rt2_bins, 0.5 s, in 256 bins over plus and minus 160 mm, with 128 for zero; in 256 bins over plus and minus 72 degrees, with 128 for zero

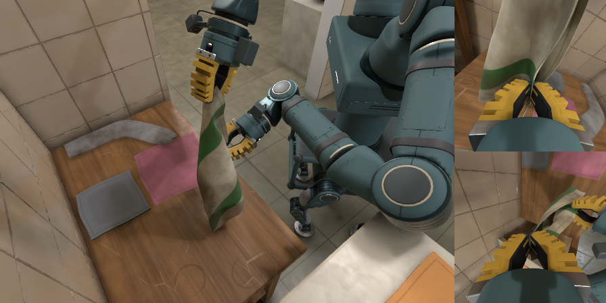R 468 393 941, 27 49 -83, -40 -72 -56, 0. L 454 357 753, 67 65 -34, 73 -65 20, 1. Camera 367 764 1231, 12 -64 -76, -99 -16 -3

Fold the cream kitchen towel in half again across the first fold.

0 128 128 128 128 128 128 255 128 128 128 128 128 128 253
